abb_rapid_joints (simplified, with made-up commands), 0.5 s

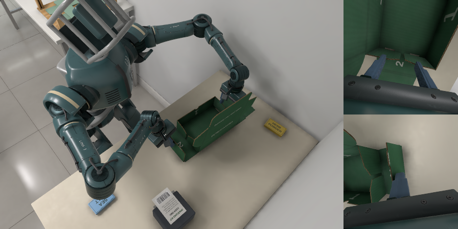R joints 96 32 -104 128 64 -72 124, 386 -47 65, 36 17 -91, -31 -90 -30, 0. L joints 100 44 -106 83 102 -80 -78, 530 254 83, 0 -7 -100, -91 40 -3, 68. Torso joints 366. Base. Camera 612 -520 1046, -25 51 -82, 88 47 3
T_ROB_R: MoveAbsJ [95.8,32.0,-103.7,128.2,63.9,-71.8,123.5], v10, fine, tool0;
T_ROB_R: g_MoveTo 0.0;
T_ROB_L: MoveAbsJ [99.8,44.4,-105.7,82.7,101.5,-80.1,-77.6], v10, fine, tool0;
T_ROB_L: g_MoveTo 68.2;
Set_torso [366.2];
Set_base [0.0,0.0,0.0];

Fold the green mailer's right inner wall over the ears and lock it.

T_ROB_R: MoveAbsJ [95.3,23.2,-108.1,120.3,69.7,-78.2,124.3], v100, fine, tool0;
T_ROB_L: MoveAbsJ [98.9,44.0,-106.2,81.9,101.5,-80.0,-78.0], v20, fine, tool0;
T_ROB_L: g_MoveTo 69.5;
Set_torso [360.2];
